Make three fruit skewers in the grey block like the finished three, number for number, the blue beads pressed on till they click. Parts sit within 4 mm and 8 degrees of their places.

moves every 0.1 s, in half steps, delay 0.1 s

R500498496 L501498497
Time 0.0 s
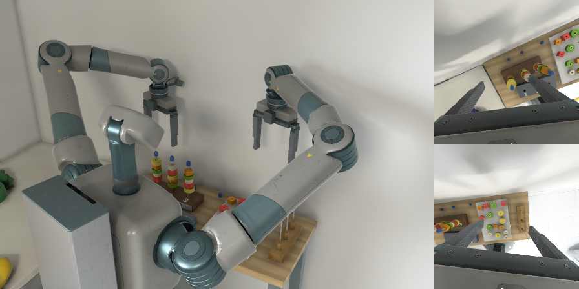C529 R547701593500600500572500431128e573648513 L450718651500600500572500431128e370632627

B498499505
B492498518
R498498497 B484495536
B477492551
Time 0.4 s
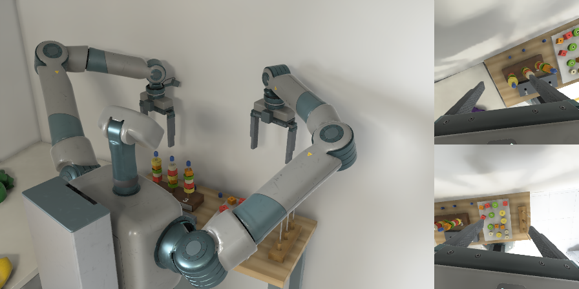C529 R541701596499600499575500434128e571648517 L441718649499600499576500434128e362632620

B473490562
B470490567
B471490567
B474491560
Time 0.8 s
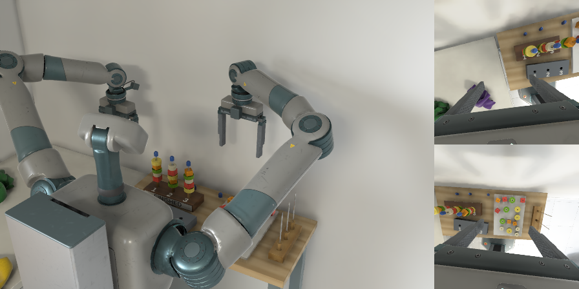C529 R510700602500600500588500452128e559648531 L402717633500600500588500452128e334632593

B479493549
B486495534
B494498516
hold
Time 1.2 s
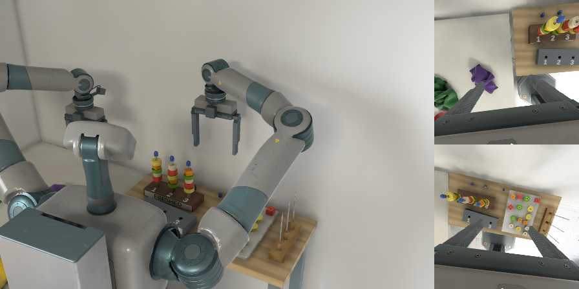C529 R499700603500600500591500459128e551648538 L388717625500600500591500459128e322632575

hold
R534504486502500500500 L471498497 B500500501
R566504470506500497500 L437496491
R598506458508502497500 L408494488
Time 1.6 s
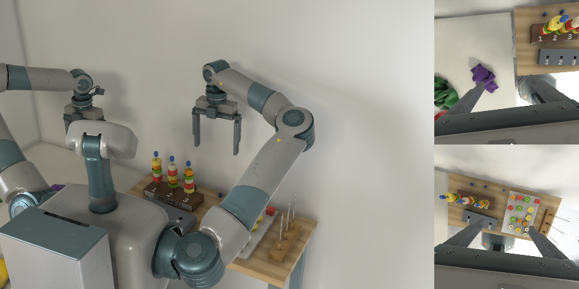C529 R504702603501600500591500459128e555649535 L384718626500600500591500459128e318634574

R612510456510502496500 L398496487
R621516458510502496500e580522425 L401498493
R625516458510500496500e576522422 L408500496
R623514458509500494500e571522418 L428498496
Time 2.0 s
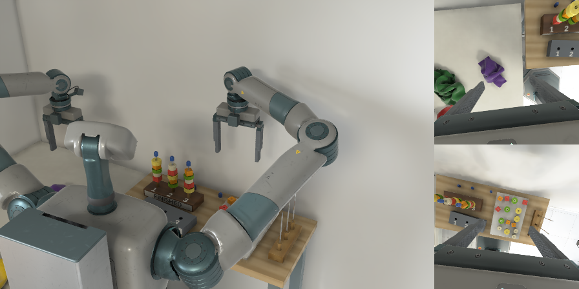C529 R523704595503600506591500458128e569652522 L368718624501600500591499459128e304643567

R622512456509502494500e567526417 L448498495
R622514456509502494500e561528418 L471498495
R622516456508502497460e556532417
R622516456508502497460e552534418
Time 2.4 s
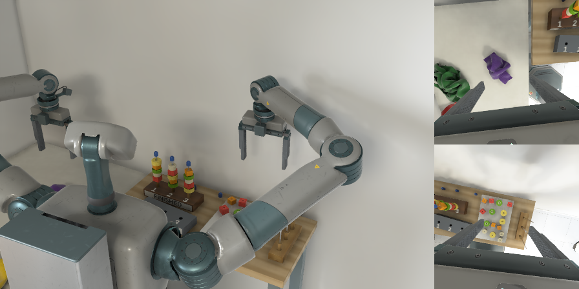C529 R544707588506599512591500458117e580657507 L361718624501600500591499459128e300647564

R619520459509502496460e548536418
R603540463509502494460
R582566469509502494460
R551594479509502494477
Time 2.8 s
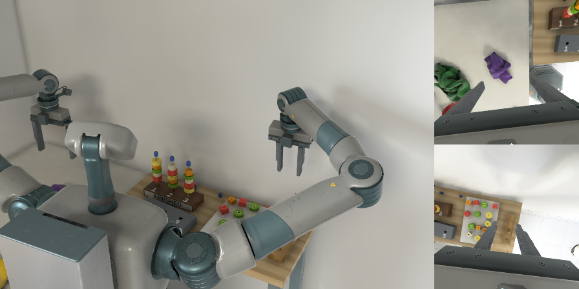C529 R564715582508598518590500457031e588664493 L361718624500600500591500459128e300647564

R525612490509502494500
R508618497509502494500
R500612498508500497500e514550487
R498588498506500499500e509536492
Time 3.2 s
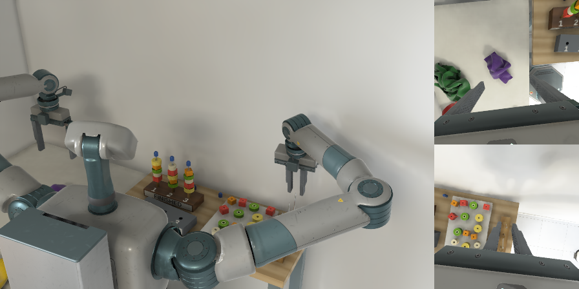C529 R566733581511597522590500456030e592674489 L361718624500600500591500459128e300647564

R500562498504500499500
R500534498
hold
hold
